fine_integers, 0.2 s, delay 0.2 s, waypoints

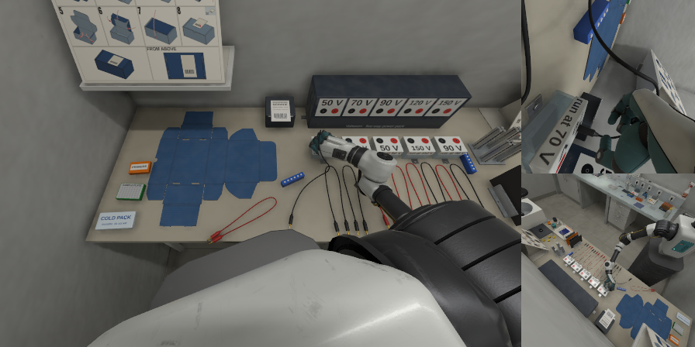R 445 -401 99, 92 -20 -33, 23 97 4, 8, tips 18 30 106, 18 64 108, 7 44 74, -9 40 66, -22 39 60. Base. Head -20 60. Camera 54 -28 714, 46 -17 -87, -34 -94 0
44487,-40146,9925,2450,18885,-1188,845,1773,3036,10640,1769,6394,10754,655,4368,7365,-930,4043,6629,-2150,3916,5978,0,0,0,-3501,10507

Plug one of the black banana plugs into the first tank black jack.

44252,-38845,11732,848,18450,-1546,2102,1573,1886,10840,1569,7594,11004,650,4389,7302,-1017,4039,6639,-2133,3921,5942,19,2,1,-3499,10505
